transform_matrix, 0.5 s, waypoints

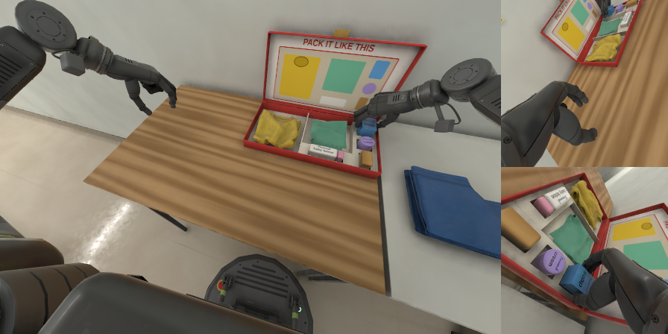R 661 -251 52, 32 -4 -95, 11 99 -1, 40, tips 15 20 124, 24 74 125, 7 75 125, -10 43 56, -22 41 51. L 484 384 164, 0 0 -100, -71 71 0, 53, tips 15 -13 125, 23 -81 126, 6 -81 125, -10 -40 66, -21 -39 60. Base. Camera 146 20 458, 53 16 -83, 24 -97 -4
right matrix: -0.943 0.106 0.316 0.661 0.098 0.994 -0.040 -0.251 -0.318 -0.006 -0.948 0.052; gripper: 0.040; thumb: 0.015 0.020 0.124; index: 0.024 0.074 0.125; middle: 0.007 0.075 0.125; ring: -0.010 0.043 0.056; little: -0.022 0.041 0.051
left matrix: -0.707 -0.707 -0.001 0.484 -0.707 0.707 0.002 0.384 0.000 0.002 -1.000 0.164; gripper: 0.053; thumb: 0.015 -0.013 0.125; index: 0.023 -0.081 0.126; middle: 0.006 -0.081 0.125; ring: -0.010 -0.040 0.066; little: -0.021 -0.039 0.060
base: 0.000 0.000 0.000

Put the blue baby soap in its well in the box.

right matrix: -0.943 0.106 0.316 0.662 0.098 0.994 -0.040 -0.251 -0.319 -0.006 -0.948 0.043; gripper: 0.025; thumb: 0.016 0.029 0.123; index: 0.023 0.069 0.124; middle: 0.006 0.070 0.124; little: -0.021 0.041 0.051
left matrix: -0.707 -0.707 -0.001 0.484 -0.707 0.707 0.002 0.384 -0.001 0.002 -1.000 0.164; thumb: 0.015 -0.014 0.124; index: 0.023 -0.080 0.126; little: -0.021 -0.038 0.060
